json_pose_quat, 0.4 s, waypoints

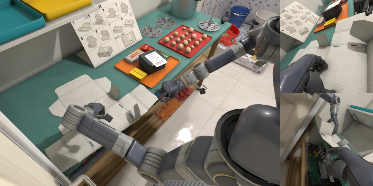R 383 -143 796, 22 29 -93, 56 75 37, 0, tips 33 78 95, 29 109 122, 5 40 64, -10 37 59, -22 37 54. L 547 154 838, -4 -4 -100, -50 86 -1, 65, tips 15 -7 125, 21 -86 125, 4 -87 125, -12 -87 122, -28 -89 109. Base. Camera 162 411 1544, 36 -54 -76, -82 -58 2
{"right": {"position": [0.383, -0.143, 0.796], "rotation": [0.058, 0.309, 0.933, 0.176], "gripper": 0.000, "thumb": [0.033, 0.078, 0.095], "index": [0.029, 0.109, 0.122], "middle": [0.005, 0.040, 0.064], "ring": [-0.010, 0.037, 0.059], "little": [-0.022, 0.037, 0.054]}, "left": {"position": [0.547, 0.154, 0.838], "rotation": [0.025, 0.260, -0.965, 0.014], "gripper": 0.065, "thumb": [0.015, -0.007, 0.125], "index": [0.021, -0.086, 0.125], "middle": [0.004, -0.087, 0.125], "ring": [-0.012, -0.087, 0.122], "little": [-0.028, -0.089, 0.109]}, "base": [0.000, 0.000, 0.000]}

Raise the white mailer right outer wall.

{"right": {"position": [0.394, -0.117, 0.847], "rotation": [0.060, 0.321, 0.929, 0.176], "ring": [-0.010, 0.038, 0.059], "little": [-0.022, 0.037, 0.055]}, "left": {"position": [0.543, 0.156, 0.822], "rotation": [0.033, 0.261, -0.965, 0.017], "gripper": 0.061, "thumb": [0.013, -0.008, 0.125], "middle": [0.003, -0.083, 0.125]}}
